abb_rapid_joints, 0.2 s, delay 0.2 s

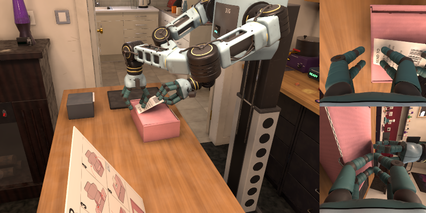R joints 64 3 -124 111 -11 -110 119, 379 27 114, 95 6 -31, 31 2 95, 0, tips 19 -4 131, 19 7 131, -19 6 131, -19 -5 130. L joints 68 19 -81 81 70 -88 65, 484 35 101, -1 0 -100, -100 -7 1, 35, tips 18 26 131, 19 -25 131, -19 -25 131, -19 25 131. Torso joints 814. Base. Camera 624 973 570, -22 -86 -45, -97 24 1
T_ROB_R: MoveAbsJ [63.7,2.8,-123.8,110.8,-10.7,-109.9,118.6], vmax, fine, tool0;
T_ROB_R: g_MoveTo 0.0;
T_ROB_R: Set_thumb [18.5,-4.1,130.6];
T_ROB_R: Set_index [18.6,6.7,131.4];
T_ROB_R: Set_middle [-18.6,6.3,130.9];
T_ROB_R: Set_ring [-18.6,-4.8,130.0];
T_ROB_L: MoveAbsJ [68.1,18.7,-81.0,81.1,70.1,-88.2,64.8], vmax, fine, tool0;
T_ROB_L: g_MoveTo 34.6;
T_ROB_L: Set_thumb [18.4,25.7,131.1];
T_ROB_L: Set_index [18.6,-25.1,130.9];
T_ROB_L: Set_middle [-18.6,-25.3,131.3];
T_ROB_L: Set_ring [-18.6,25.2,131.3];
Set_torso [814.1];
Set_base [0.0,0.0,0.0];

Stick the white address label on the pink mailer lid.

T_ROB_R: MoveAbsJ [63.7,2.9,-123.8,110.9,-10.7,-109.8,118.6], vmax, fine, tool0;
T_ROB_R: Set_thumb [18.5,6.9,125.5];
T_ROB_R: Set_index [18.6,-14.8,118.9];
T_ROB_R: Set_middle [-18.6,-13.6,120.4];
T_ROB_R: Set_ring [-18.6,9.7,122.0];
T_ROB_L: MoveAbsJ [67.7,18.2,-81.3,80.6,69.6,-87.8,65.0], vmax, fine, tool0;
T_ROB_L: g_MoveTo 34.4;
T_ROB_L: Set_thumb [18.4,24.9,131.3];
T_ROB_L: Set_index [18.6,-25.2,130.8];
T_ROB_L: Set_middle [-18.6,-25.5,131.4];
T_ROB_L: Set_ring [-18.6,25.1,131.3];
Set_base [0.0,-0.1,0.0];
